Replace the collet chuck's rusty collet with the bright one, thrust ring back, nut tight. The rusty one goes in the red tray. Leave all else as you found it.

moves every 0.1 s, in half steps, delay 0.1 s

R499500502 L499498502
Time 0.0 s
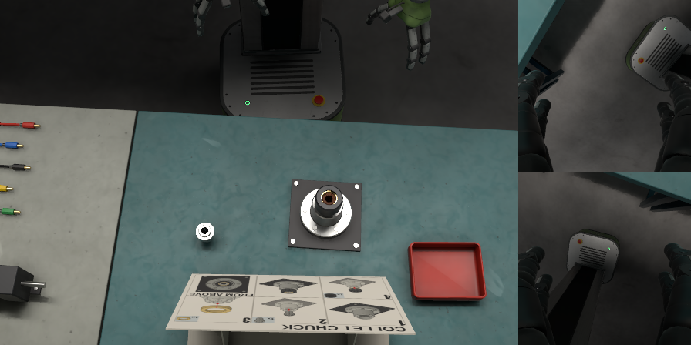C568 R475776453512599493404510473126t518426647i518574647m482574647r482426647e455742528 L569796450488599492444500583126t518574647i518426647m482426647r482574647e554753527

hold
L499500502
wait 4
R499498502 B505502498
B514504495
B524507491
B533509487
B542511484
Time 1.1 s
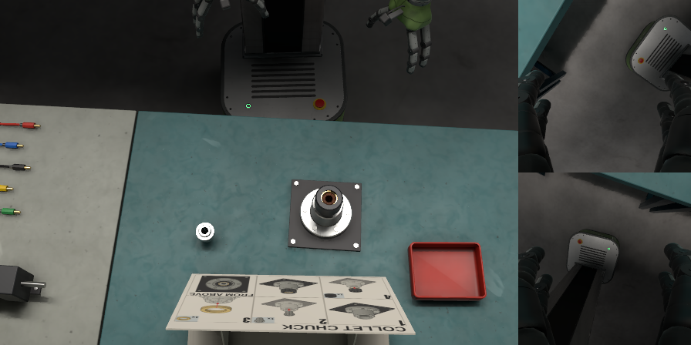C568 R475775451513599492404510474126t518426647i518574647m482574647r482426647e456742524 L569795446488599491445501583126t518574647i518426647m482426647r482574647e555753521

B549513482
B554515480
B558516478
B561516476
B562517476
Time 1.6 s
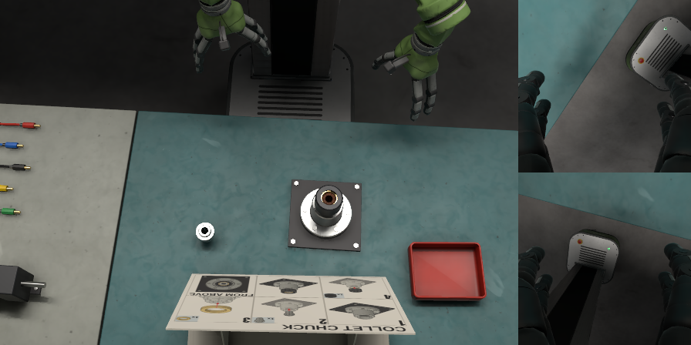C568 R477775426512599492402510481126t518426647i518574647m482574647r482426647e462742502 L570796415487599493450500587126t518574647i518426647m482426647r482574647e561753493

B562517476
B560516477
B557515479
B551514481
B545513483
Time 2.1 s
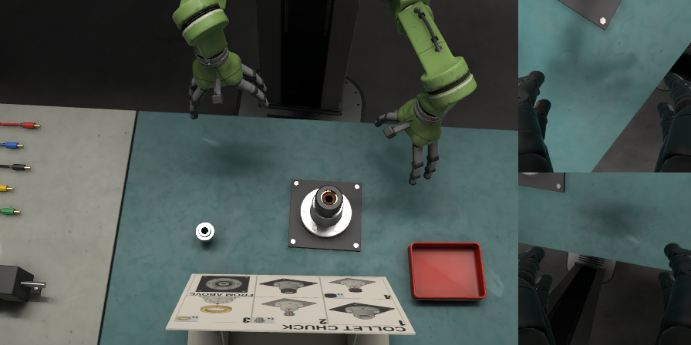C568 R475776394511599491401510489126t518426647i518574647m482574647r482426647e468742470 L567796376487599494458500591126t518574647i518426647m482426647r482574647e566753451

B537510485
B529508489
B520506493
B510503496
hold
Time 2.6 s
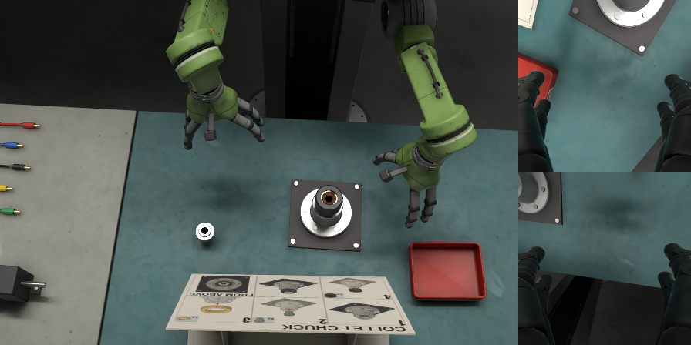C568 R474776381511599491401510493126t518426647i518574647m482574647r482426647e469742459 L565796358486599495462500593126t518574647i518426647m482426647r482574647e566753437

hold
hold
hold
hold
hold
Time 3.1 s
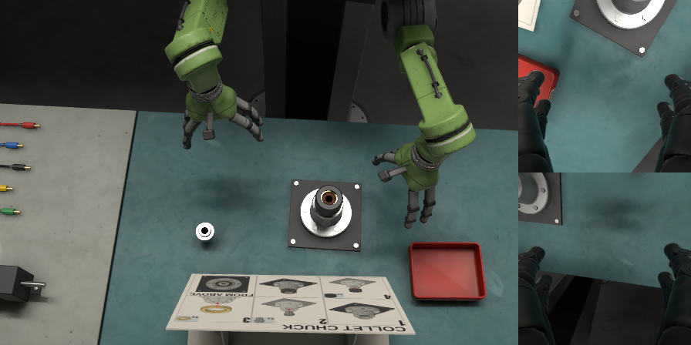C568 R473775381511599490401510494126t518426647i518574647m482574647r482426647e469742458 L564795359486599494462500593126t518574647i518426647m482426647r482574647e566753436

hold
hold
hold
R485504487497504503500t500501500i500499500m500499500r500501500 L491492503497522495500t500499500i500501500m500501500r500499500
R467510463495510509500t500507500i500494500m500494500r500506500 L481488501497548491500t500493500i500507500m500507500r500493500
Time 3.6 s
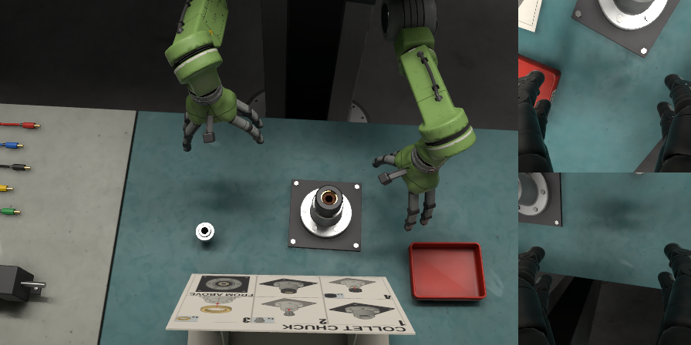C568 R474775381511599491401510494126t518426647i518574647m482574647r482426647e469742458 L564796358486599494462500593126t518574647i518426647m482426647r482574647e566753435

R449516441490516512500t500512500i500488500m500488500r500512500 L473484498495576488500t500488500i500512500m500512500r500488500
R436520427485522514500t500511500i500489500m500489500r500511500 L468482497496594486500t500489500i500511500m500511500r500488500
R430520419480524511500t500509499i500490499m500490499r500511499 L465482498497604489500t500491500i500511500m500511500r500489500e498488485
R429518418477526508500t500506500i500489500m500489500r500511500 L465484498497606489500t500494500i500511500m500511500r500489500e498480487
R428518420475526507500t500505500i500489500m500489500r500511500e495526475 L466486500498606491500t500495500i500511500m500511500r500489500e497478489
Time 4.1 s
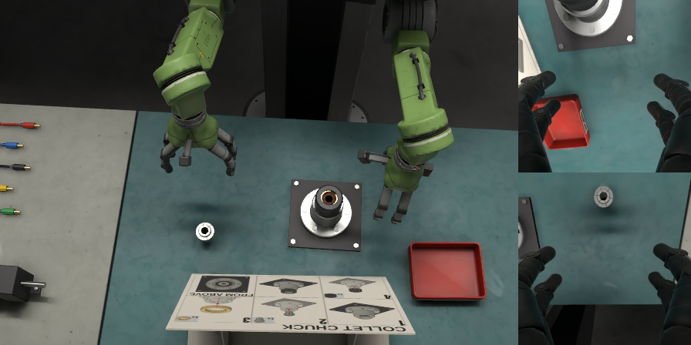C568 R460780365500598481400501508105t518439647i518560647m482560647r482440647e468748448 L558792357494600497529504596105t518561647i518439647m482439647r482560647e566753433

R428520420475524505500t500505500i500488500m500488500r500512500 L466486502498606493500t500495500i500511500m500511500r500489500e497480489
R430522421480522502500t500507500i500489500m500489500r500511500 L468484501497608495500t500493500i500511500m500511500r500489500e497480491
R433524424487522500500t500508500i500489500m500489500r500511500e488512469 L470490502497608495500t500492500i500511500m500511500r500489500e496488493
R446522438494516500500t500508500i500488500m500488500r500512500 L471490500495606496500t500492500i500511500m500511500r500489500e497496497
R461518457496510499500t500509500i500488500m500488500r500512500 L471492500492606498500t500492500i500505500m500505500r500495500
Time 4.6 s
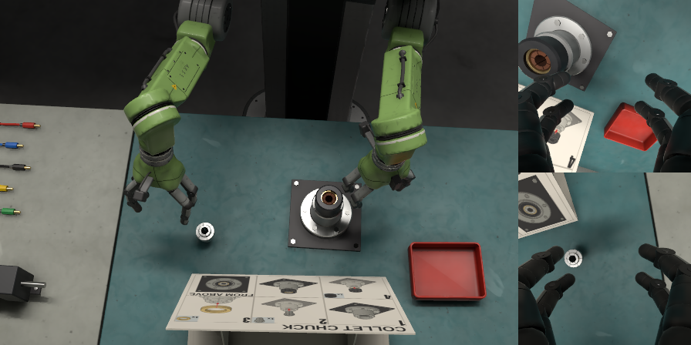C568 R442786344492594467404502528079t518449647i518544647m482544647r482456647e465752436 L550789357499600498595501532079t518551647i518456647m482456647r482544647e565748430

R481510480t500509500i500488500m500488500r500512500 L472492502489606497500t500491500i500505500m500505500r500495500
R495500496t500509500i500495500m500495500r500505500 L474490503487606496500t500491500
Rt500511500i500495500m500495500r500505500e498516493 L474490503487606496500t500499499i500506499m500506499r500494499
Rt500512500i500496500m500496500r500503500 L474492503489606495500t500489498i500520496m500520496r500481496e499518502
Rt500503499i500492498m500492498r500508498 L473494500490606493500t500499500i500502500m500502500r500499500
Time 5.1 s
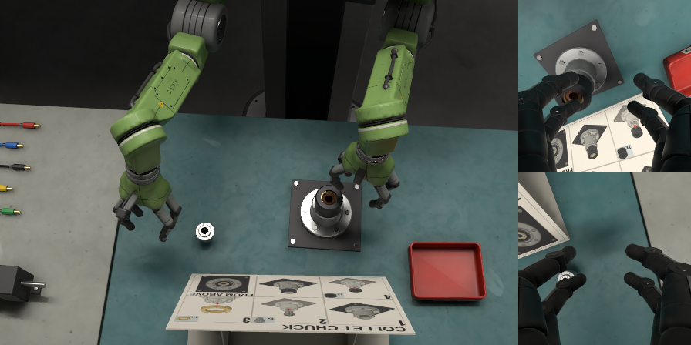C568 R437788338491594466405503532052t518463647i518531647m482531647r482469647e463752431 L542787356498599490581496442059t518539647i518464647m482464647r482536647e565753431

Rt500512497i500478494m500478494r500522494e498506493 L473496500488606490500t500497501i500495501m500495501r500505501
Rt500501500i500499500m500499500r500501500 L475494499489606488500t500502501
Rt500511498i500490497m500490497r500510497 L477496501491606487500e496506493
Rt500498502i500511503m500511503r500489503 L477496501496606486500i500498500m500498500e495496488
Re499504496 L477498501498608485500e494486486
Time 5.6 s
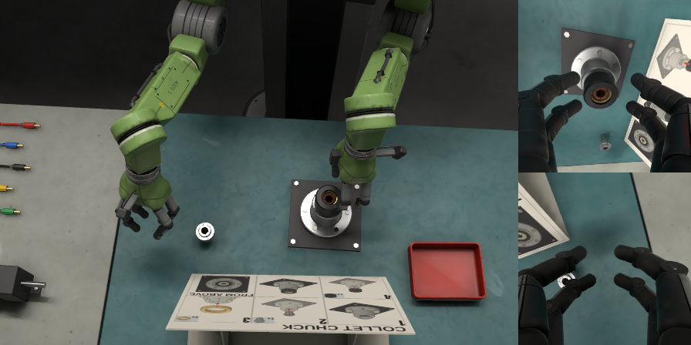C568 R437788338491593466405502532029t518474646i518519645m482519645r482481645e463753430 L535786356495599485500485401055t518536647i518465647m482465647r482535647e564757430

Re499508496 L481500501503606484500e491482483
Rt500498500 L481500501505606485500e489486474
R500498500500502500500 L482502499508602488500e486494469
L486506498510598488500e485496466
Re501500498 L492506500511578491500e487490473
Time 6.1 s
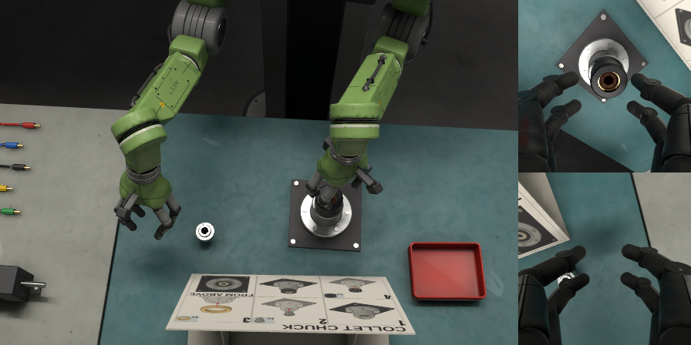C568 R437788338491593466406503533038t518472647i518527647m482527647r482473647e462754430 L530786356497600493418493443056t518536647i518464647m482464647r482536647e561754425

L496504501510554495500
L499502502505528497500
hold
hold
hold
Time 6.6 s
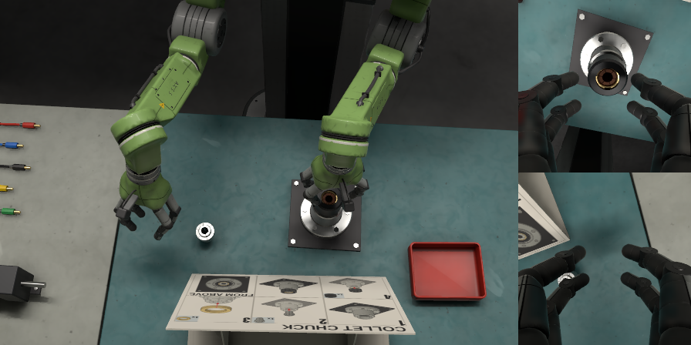C568 R437788338491594466406503533039t518472647i518527647m482527647r482473647e462754430 L529787356500600500402500482056t518536647i518464647m482464647r482536647e559752421

hold
hold
hold
R501498502 L501498502
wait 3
L496520499500506500500
L493540496500512500500
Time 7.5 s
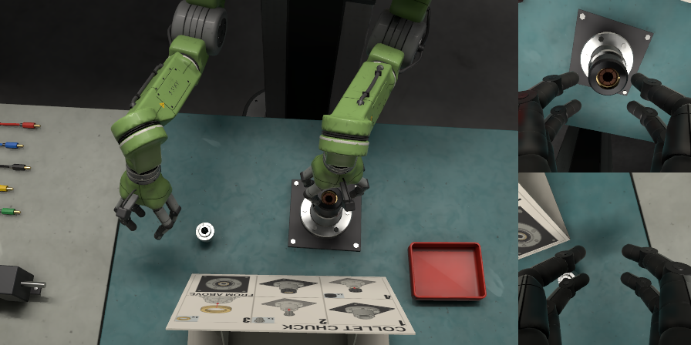C568 R437788338491594466406503533039t518472647i518527647m482527647r482473647e463754430 L529787356500600500402500482056t518536647i518464647m482464647r482536647e559752421

L495546496500516500500
L498540499500514500500
L501534502500512500500
L501530502500510500500
L501518502
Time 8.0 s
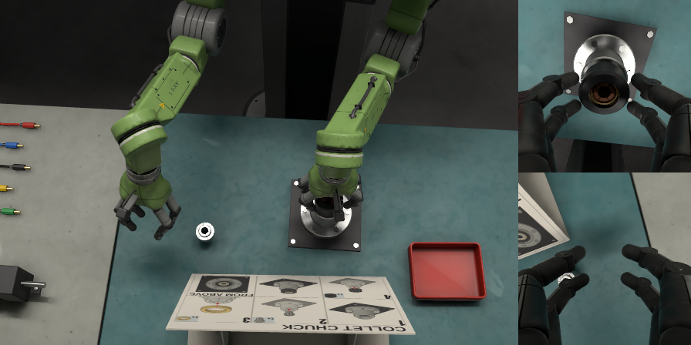C568 R437788338491594466406503533039t518472647i518527647m482527647r482473647e463754430 L528798355500600501400500494056t518536647i518464647m482464647r482536647e559759421

hold
L501500502
hold
hold
Lt500497500i500503500m500503500r500497500
Lt500495500i500505500m500505500r500495500
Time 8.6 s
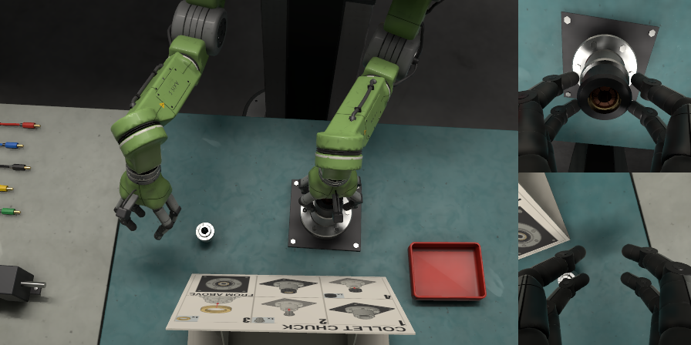C568 R437788338491594466406503533039t518472647i518527647m482527647r482473647e463754430 L528800355500600500400500495055t518536647i518464647m482464647r482536647e559762421

L499498502498500501500t500495500i500505500m500505500r500495500
Lt500494500i500505500m500505500r500495500
Lt500494500i500501500m500505500r500495500
Lt500494500m500505500r500495500
Lt500500499m500501500r500494500
Lt500493498i500510498m500509498r500491498
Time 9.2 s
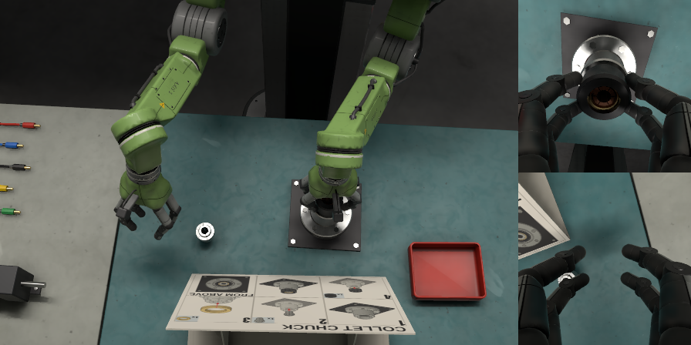C568 R437788338491594466406503533039t518472647i518527647m482527647r482473647e463754430 L528800355500600499400500495046t518530647i518467647m482469647r482528647e559763421

Lt500481494i500528492m500527491r500476492
Lt500470488i500542482m500541481r500462482
L502498501500498500500t500468486i500544479m500544478r500458479
L501498502500490500500m500543479r500459479
L501498502500454500500
L501498502500414500500
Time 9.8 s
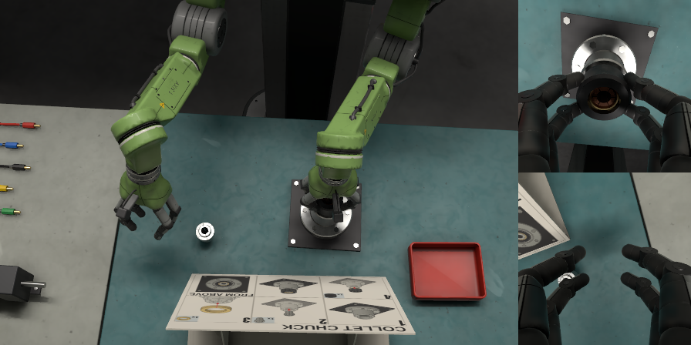C568 R437788338491594466406503533039t518472647i518527647m482527647r482473647e463754430 L528800355500600500400500494040t519527646i518471646m482472646r482526646e559763421

L501496502500390500500r500460480
L501496502500384500500
L501496502500384500500
L503496503500386500500
L503496503500386500500e502490501
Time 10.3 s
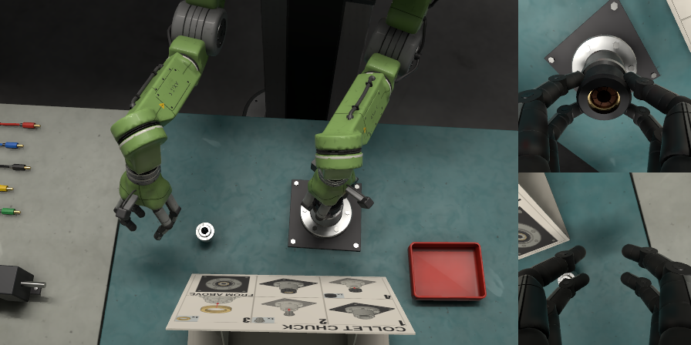C568 R437788338491594466406503533039t518472647i518527647m482527647r482473647e463754430 L528800355500600500442500418040t520527646i518471646m482473646r482526646e559759422

L503496503500386500500
L503496505500386500500
L503496505500388500500
L503496505500388500500
L502496507500386500500
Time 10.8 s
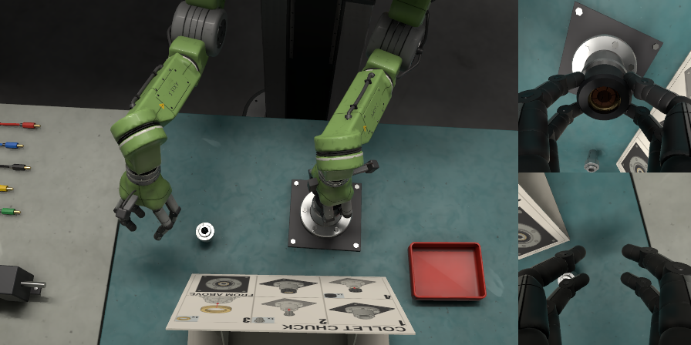C568 R437788338491594466406503533039t518472647i518527647m482527647r482473647e463754430 L528800354500600500538500408040t520527646i518471646m482473646r482526646e560755423

L502496507499386502500
L500496506499386502500
L500496506500388500500
L500496506500388500500
L500496506499388502500
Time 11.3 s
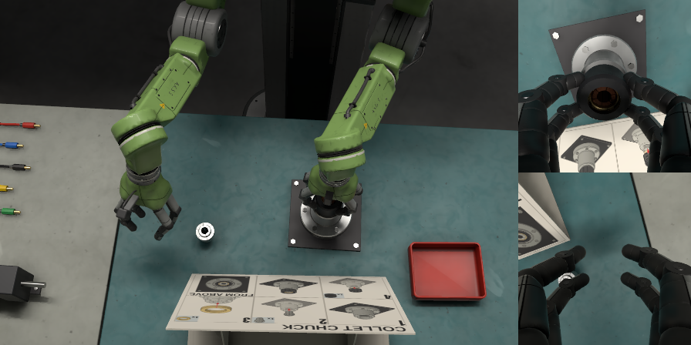C568 R437788338490594466406502533039t518472647i518527647m482527647r482473647e463754430 L528800354500600500599500483040t520527646i518471646m482473646r482526646e560750424

L498496506499386502500e500488500
L498496506500386500500
L498496506500386500500
L498496506499386502500
L496494505499386502500
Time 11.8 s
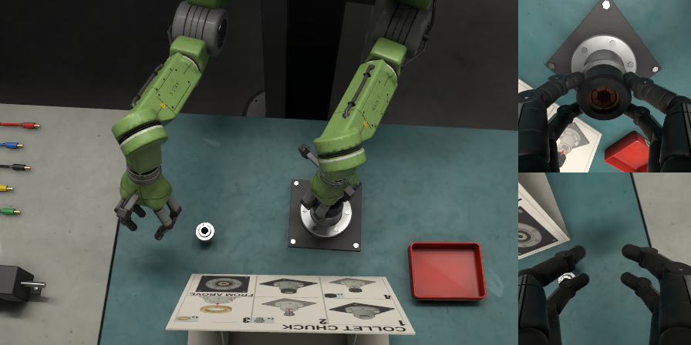C568 R437788338490594466406502533039t518472647i518527647m482527647r482473647e463754430 L528800355501600500559500581040t520527646i518471646m482472646r482526646e561745424

L497494503499388502500i501542480m501542479r501460479e501490498
L497494503500388500500t498470487i501542480m501542479r501460479
Re499500498 L497494503500386500500i501542480m501542479r501460479e499502498
L497494503500386500500i501542480m501542479r501460479
Re501498498 L498494501498388501500i501542480m501542479r501460479e500504500
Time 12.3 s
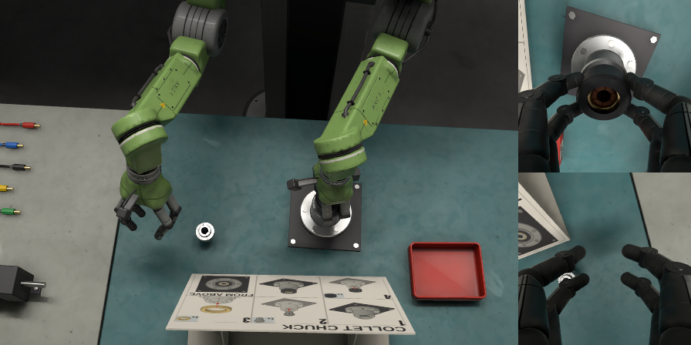C568 R437788338490593466406502533039t518472647i518527647m482527647r482473647e462754430 L528800355500600500473500596040t519527646i518471646m482472646r482526646e561743424

L499494502498388501500i501542480m501542479r501460479
L499494502500388500500i501542480m501542479r501460479
L499494502500386500500i501542480m501542479r501460480
L499494502500386500500i501542480m501542479r501460480
L499494502500394500500i501542480m501542479r501460479
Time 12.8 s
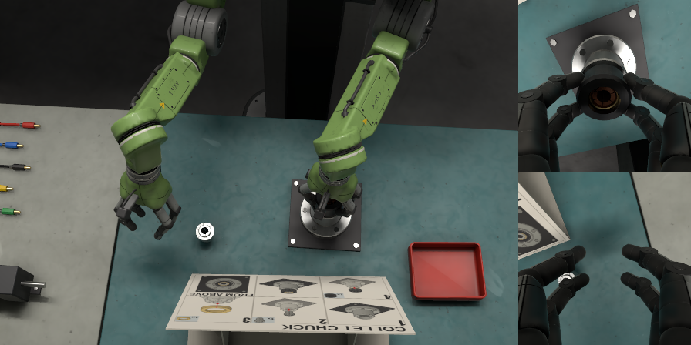C568 R437788338491594466406503533039t518472647i518527647m482527647r482473647e462754430 L528800355500600500402500519040t519527646i518471646m482472646r482526646e561740425

L501494502500432500500i501542480m501542479r501460479
L501494502i501542480m501542479r501460479
L501494502500496500500i502542480m502542479r502460479
Li502542480m502542479r502460479
Li502542480m502542479r502460479
Lt499476491i501533487m501533486r501468486
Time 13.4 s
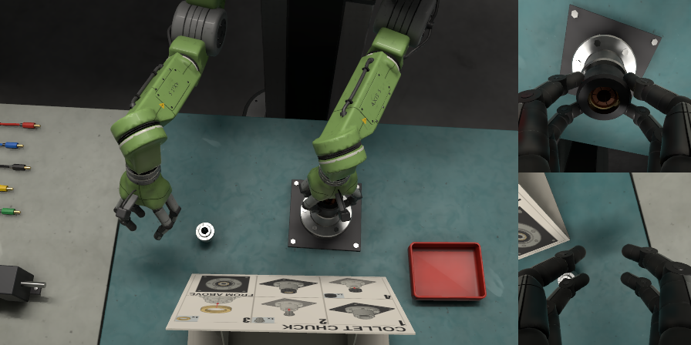C568 R437788338491594466406503533039t518472647i518527647m482527647r482473647e462754430 L528800355500600500402500479040t519527646i518471646m482472646r482526646e561738425

L501496502t500492498i500512497m500512497r500488497
Re499498498 Lt500501500i500499500m500499500r500501500e499510498
L501498502t500501500i500499500m500499500r500501500
Lt500501500i500499500m500499500r500501500
Lt500502500i500499500m500499500r500501500
L501500502500508500500t500504500i500497500m500497500r500503500
L501500502500546500500i500497500m500496500
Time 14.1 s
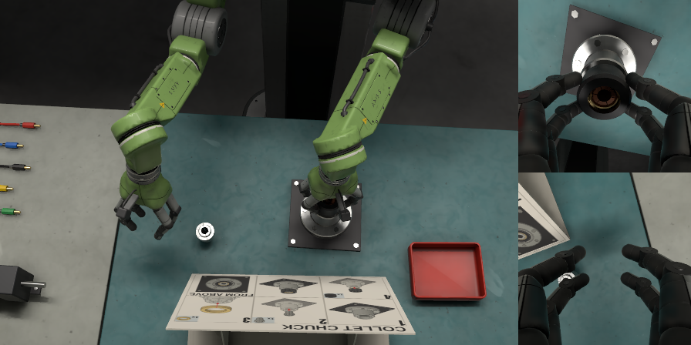C568 R437788338491594466406503533039t518472647i518527647m482527647r482473647e463754430 L528799355500600500402500479047t519530646i518468646m482470647r482529647e561739425

L501500502500586500500m500497500r500503500
R501498502 L501500502500608500500i500499500r500503500
L501500502500612500500t499500500i500501500
L501500502500614500500
L502498501500614500500
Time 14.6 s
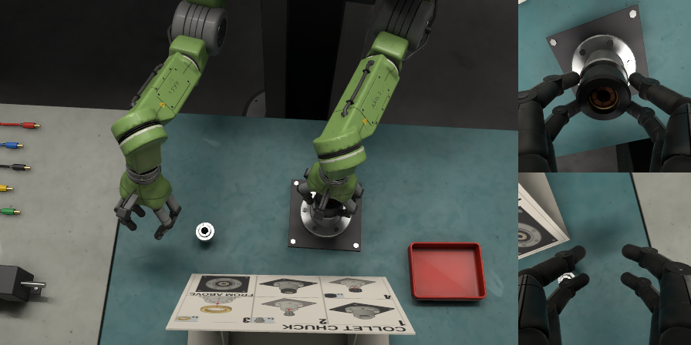C568 R437788338490594466406503533039t518472647i518527647m482527647r482473647e463754430 L528800355500600500412500547052t519533646i518465646m482466646r482533647e561742424

L499498502500614500500r500501500
L499500502500612500500
L501500502500614500500t500501500
L501498502500612500500
L501498502500612500500
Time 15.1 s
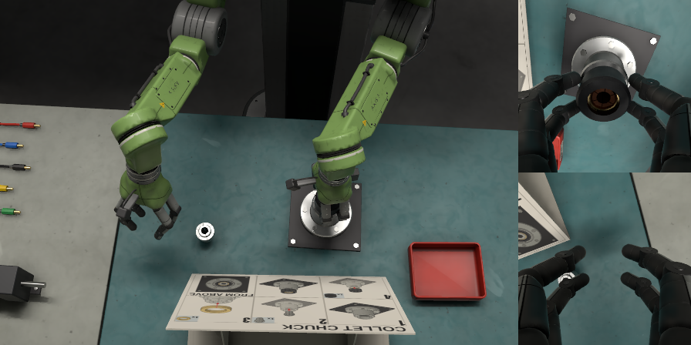C568 R437788338491594466406503533039t518472647i518527647m482527647r482473647e463754430 L528800355500600500493500600051t518534646i518466646m482466646r482534646e561746424

L502498501500614500500
L502500501500614500500
L499500502500612500500
L501500502500612500500
L501500502500614500500
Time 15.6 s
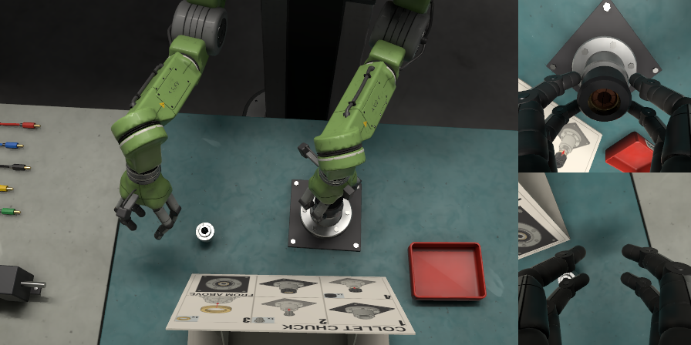C568 R437788338491594466406503533039t518472647i518527647m482527647r482473647e463754430 L528799355500600500581500559052t518534646i518466646m482466646r482534646e560750424

L501498502500612500500
L499498502500612500500
L499498502500614500500
L502500501500614500500
L501500502500614500500
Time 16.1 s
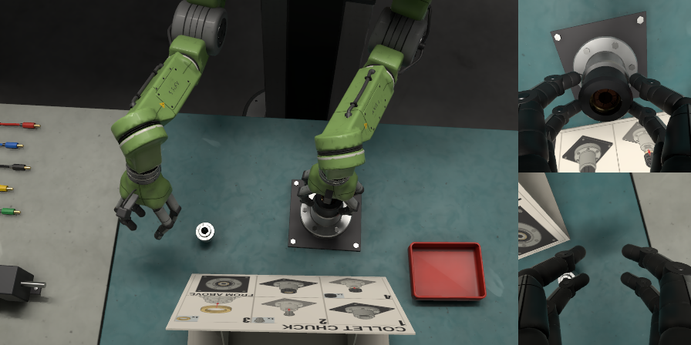C568 R437788338491594466406503533039t518472647i518527647m482527647r482473647e463754430 L528799355500600500593500463052t518534646i518466646m482466646r482534646e560754423

L501498502500612500500
L501498502498612499500
L499498502498614499500
L499500502500614500500
L502500501500614500500
